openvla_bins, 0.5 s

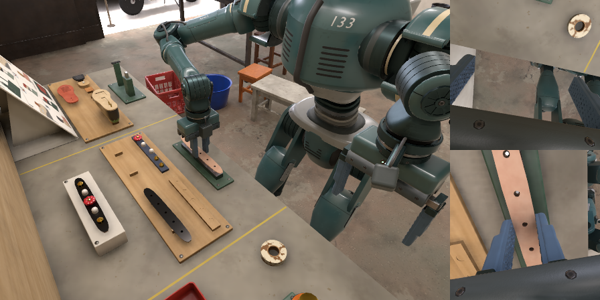R -73 2 892, 0 76 65, 79 -39 47, 26. L 226 91 463, 0 77 64, -61 -50 61, 110. Base. Camera 617, 0 -77 -64

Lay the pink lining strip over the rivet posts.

128 134 134 128 128 128 49 128 128 128 128 128 128 255 128 128 128
